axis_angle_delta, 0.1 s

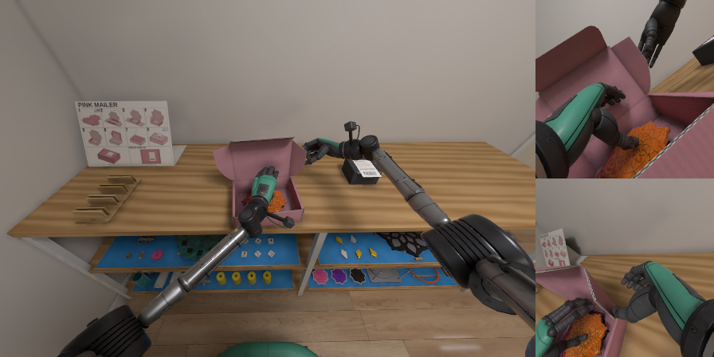R 677 -133 158, -8 82 -57, 99 12 4, 46, tips 15 16 125, 21 77 126, 4 77 125, -12 78 122, -27 80 109. L 603 -19 78, 71 -17 -68, -66 18 -73, 84, tips 13 1 123, 21 -99 126, 4 -98 126, -13 -99 122, -28 -99 105. Base. Head 0 37. Camera 120 1 548, 75 0 -67, 0 -100 0

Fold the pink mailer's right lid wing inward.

right position: -1.7 1.8 -0.2; rotation: 0.43 0.29 0.86 3.5; gripper: 4.7; thumb: 0.0 0.0 0.0; index: 0.0 0.0 0.0; middle: 0.0 0.0 0.0; ring: 0.0 0.0 0.0; little: 0.0 0.1 0.0
left position: 0.2 0.0 -1.1; rotation: -0.37 -0.79 0.49 0.7; gripper: 9.6; thumb: 0.4 1.5 -0.3; index: 0.0 0.1 0.0; middle: 0.0 0.0 0.0; ring: 0.0 0.0 0.0; little: 0.0 0.0 0.0
base: 0.0 0.0 0.0
head: 0.1 0.0
